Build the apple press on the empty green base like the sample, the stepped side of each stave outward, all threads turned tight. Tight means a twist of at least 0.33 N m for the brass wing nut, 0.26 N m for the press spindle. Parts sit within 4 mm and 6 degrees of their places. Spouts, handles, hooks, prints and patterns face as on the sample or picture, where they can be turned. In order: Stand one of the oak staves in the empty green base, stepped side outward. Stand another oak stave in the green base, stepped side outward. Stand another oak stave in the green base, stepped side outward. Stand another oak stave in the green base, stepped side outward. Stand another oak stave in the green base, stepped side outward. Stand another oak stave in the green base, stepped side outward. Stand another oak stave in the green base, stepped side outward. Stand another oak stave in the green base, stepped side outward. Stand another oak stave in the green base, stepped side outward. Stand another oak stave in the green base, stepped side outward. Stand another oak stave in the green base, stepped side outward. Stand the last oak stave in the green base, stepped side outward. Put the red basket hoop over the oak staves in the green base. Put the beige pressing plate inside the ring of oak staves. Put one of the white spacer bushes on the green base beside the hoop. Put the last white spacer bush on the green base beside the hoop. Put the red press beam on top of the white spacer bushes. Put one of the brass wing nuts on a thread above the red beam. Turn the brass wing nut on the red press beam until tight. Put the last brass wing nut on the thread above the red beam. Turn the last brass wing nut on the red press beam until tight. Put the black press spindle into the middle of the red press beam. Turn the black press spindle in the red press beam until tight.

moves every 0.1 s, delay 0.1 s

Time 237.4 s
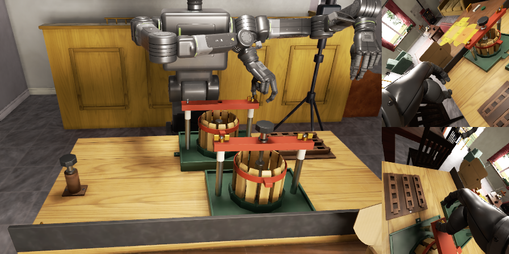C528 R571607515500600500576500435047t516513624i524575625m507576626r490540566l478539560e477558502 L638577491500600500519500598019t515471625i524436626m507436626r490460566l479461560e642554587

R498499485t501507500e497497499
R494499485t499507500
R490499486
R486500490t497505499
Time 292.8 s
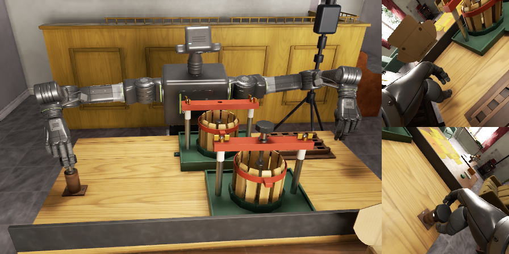C528 R401637453500600500545500411057t515511624i524583625m506583625r491540565l479539560e371619542 L638635491500600500519500598019t515471625i524436626m507436626r490460566l479461560e642614586

Rt500504500i500495500m500495500
Rt500504500i500495500m500495500
Rt500501500i500499500m500499500
Rt500509500i500497500m500497499r499500499l500500499
Rt501517498i499493499m500493498r499500497l500500497
Rt501522496i499490498m500490497l501500497
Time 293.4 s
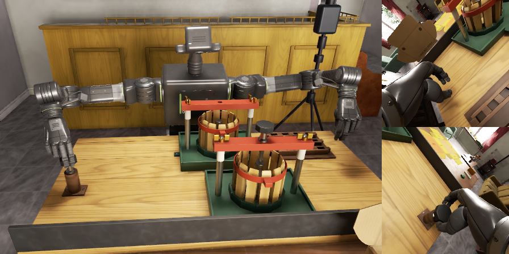C528 R401637453500600500545500411050t515514624i524579626m506579625r490540565l479539560e371619542 L638635491500600500519500598019t515471625i524436626m507436626r490460566l479461560e642614586

R500498500r500500497
R500493500t501522495i499488498m500488497r500500497l501501497
R500486501
R500475501500501500500r500501497l500500498
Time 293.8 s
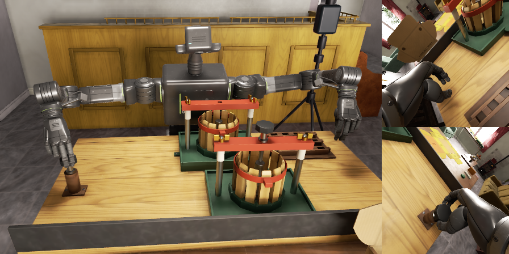C528 R401637453500600500545500411047t515517624i524578625m506578625r490540561l479539556e371619542 L638635490500600500519500598019t515471625i524436626m507436626r490460566l479461560e642614586

R500467501r500501497l500500498
R500461501500500500500
R500461501
R501467501r500501498l500501498e506490484
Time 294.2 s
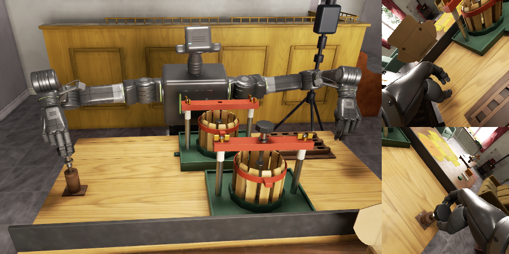C528 R401625453500600500544500410047t515517624i524578625m506578625r490541558l479540553e373618536 L638635490500600500519500598019t515471625i524436626m507436626r490460566l479461560e642614586

R501476501
R500485501
hold
hold
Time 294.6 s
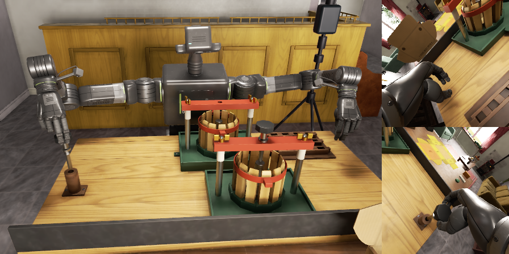C528 R401615453500600500545500410047t515517624i524578625m506578625r490542556l478541551e375615531 L638635490500600500519500598019t515471625i524436626m507436626r490460566l479461560e642614586

hold
R500496502 L500497501e500496501
R500489503e502496498 L500491502499500500500e499487504
R500481503499500500500e504492496 L500483503e499479505
